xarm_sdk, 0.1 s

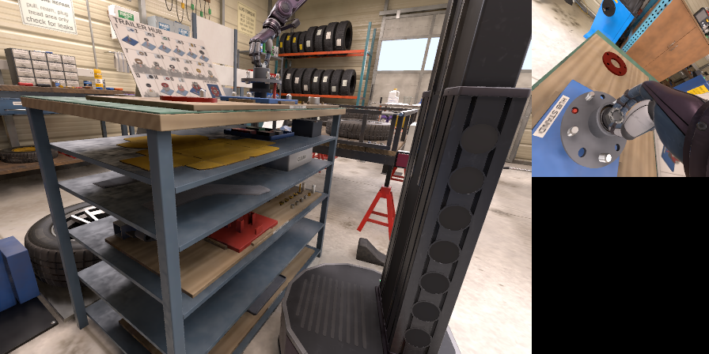R 439 -170 999, 0 0 -100, 46 89 -1, 21, tips 12 22 104, 21 57 106, 5 55 104, -8 33 50, -18 33 45. Base. Camera 131 707 891, 28 -91 -30, -95 -31 5
arm.set_servo_cartesian([439.1, -169.8, 998.6, -179.7, 0.0, 152.8])
arm.set_gripper_position(220)
arm.move_thumb(12.0, 22.5, 104.2)
arm.move_index(20.6, 56.5, 105.7)
arm.move_middle(4.9, 55.4, 104.5)
arm.move_ring(-8.1, 33.3, 49.7)
arm.move_little(-17.7, 33.0, 44.8)
base.move(0.0, 0.0, 0.0)

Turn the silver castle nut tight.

arm.set_servo_cartesian([437.9, -169.3, 999.1, -179.7, 0.0, 146.8])
arm.set_gripper_position(67)
arm.move_thumb(14.9, 28.4, 103.2)
arm.move_index(18.8, 51.3, 104.6)
arm.move_ring(-8.2, 33.9, 48.3)
arm.move_little(-17.6, 33.4, 43.7)
